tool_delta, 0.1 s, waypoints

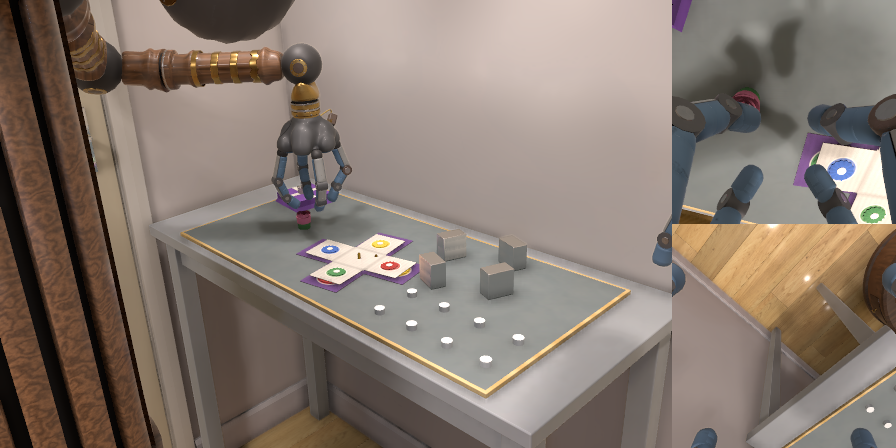R 423 356 620, 0 100 0, -65 0 76, 195, tips 0 -110 179, 109 0 179, 0 109 179, -109 0 179. L -83 506 1368, 0 100 -1, 95 0 30, 61, tips 0 40 179, 39 0 179, 0 -40 179, -40 0 179. Camera 598, -3 39 92, 100 7 0

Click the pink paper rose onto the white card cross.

R500500500500500500500i500500500 L533482509500501502501t500501500i501500500m500500500r499500500
